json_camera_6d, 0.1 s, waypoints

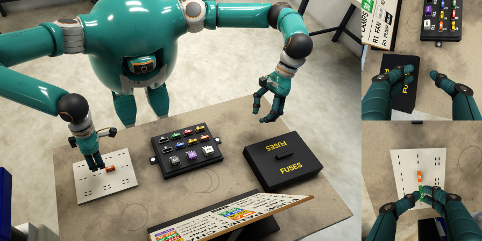R -258 129 816, 3 68 73, 34 68 -65, 2, tips 0 -10 145, 12 9 146, -12 9 146. L 263 -20 861, -30 81 50, -39 -59 71, 32, tips 0 25 146, 12 -24 147, -12 -24 147. Base. Camera 814, 1 -61 -79
{"right": {"position": [-0.258, 0.129, 0.816], "rotation": [0.940, -0.265, 0.215, 0.341, 0.679, -0.651], "gripper": 0.002, "thumb": [0.000, -0.010, 0.145], "index": [0.012, 0.009, 0.146], "middle": [-0.012, 0.009, 0.146]}, "left": {"position": [0.263, -0.020, 0.861], "rotation": [-0.869, -0.017, -0.494, -0.390, -0.588, 0.708], "gripper": 0.032, "thumb": [0.000, 0.025, 0.146], "index": [0.012, -0.024, 0.147], "middle": [-0.012, -0.024, 0.147]}, "base": [0.000, 0.000, 0.000]}

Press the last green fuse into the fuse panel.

{"right": {"position": [-0.211, 0.111, 0.817], "rotation": [0.940, -0.264, 0.217, 0.341, 0.680, -0.649], "gripper": 0.000, "thumb": [0.000, 0.024, 0.121], "index": [0.012, -0.019, 0.130], "middle": [-0.012, -0.018, 0.130]}, "left": {"position": [0.262, -0.020, 0.862], "rotation": [-0.873, -0.008, -0.488, -0.389, -0.594, 0.705], "gripper": 0.032, "thumb": [0.000, 0.025, 0.146], "index": [0.012, -0.024, 0.147], "middle": [-0.012, -0.024, 0.147]}, "base": [0.000, 0.000, 0.000]}
